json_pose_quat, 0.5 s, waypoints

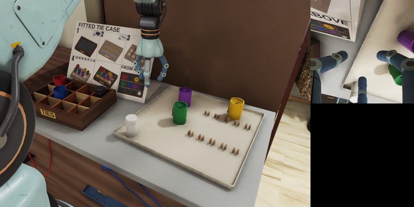R 592 129 116, -2 0 -100, -17 -99 1, 60, tips 0 -38 147, 33 19 147, -33 19 147. Base. Camera -65 -249 488, 75 40 -53, 48 -88 1
{"arm": {"position": [0.592, 0.129, 0.116], "rotation": [0.003, 0.996, -0.085, -0.011], "gripper": 0.060, "thumb": [0.000, -0.038, 0.147], "index": [0.033, 0.019, 0.147], "middle": [-0.033, 0.019, 0.147]}, "base": [0.000, 0.000, 0.000]}

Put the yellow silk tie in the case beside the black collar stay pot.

{"arm": {"position": [0.643, -0.057, 0.107], "rotation": [0.002, 0.998, -0.059, -0.005], "index": [0.032, 0.018, 0.147], "middle": [-0.033, 0.020, 0.147]}}
